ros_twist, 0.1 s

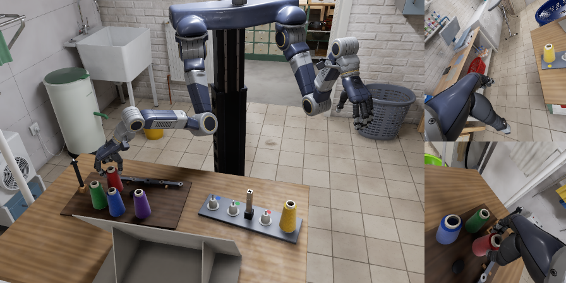R 331 -596 982, 0 0 -100, -12 -99 0, 36, tips 15 20 124, 24 71 125, 6 71 125, -10 40 62, -21 39 56. L 514 233 1164, 0 0 -100, -100 0 0, 96, tips 15 12 123, 21 -106 124, 4 -106 125, -13 -107 122, -28 -104 102. Base. Camera 1337 -452 1756, -80 19 -57, 26 96 -4

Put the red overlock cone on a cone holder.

right_twist: {linear: {x: 0.074, y: 0.130, z: 0.149}, angular: {x: -0.01, y: -0.01, z: 0.55}}
right_gripper: {position: 0.021}
right_thumb: {thumb_x: 0.000, thumb_y: 0.000, thumb_z: 0.000}
right_index: {index_x: 0.000, index_y: 0.000, index_z: 0.000}
right_middle: {middle_x: 0.000, middle_y: 0.000, middle_z: 0.000}
right_ring: {ring_x: 0.001, ring_y: 0.000, ring_z: -0.017}
right_little: {little_x: 0.000, little_y: 0.000, little_z: 0.000}
left_twist: {linear: {x: 0.000, y: 0.000, z: 0.000}, angular: {x: 0.00, y: 0.00, z: 0.00}}
left_gripper: {position: 0.096}
left_thumb: {thumb_x: 0.000, thumb_y: 0.000, thumb_z: 0.000}
left_index: {index_x: 0.000, index_y: 0.000, index_z: 0.000}
left_middle: {middle_x: 0.000, middle_y: 0.000, middle_z: 0.000}
left_ring: {ring_x: 0.000, ring_y: 0.000, ring_z: 0.000}
left_little: {little_x: 0.000, little_y: 0.000, little_z: 0.000}
cmd_vel: {linear: {x: 0.000, y: 0.000}, angular: {z: 0.00}}
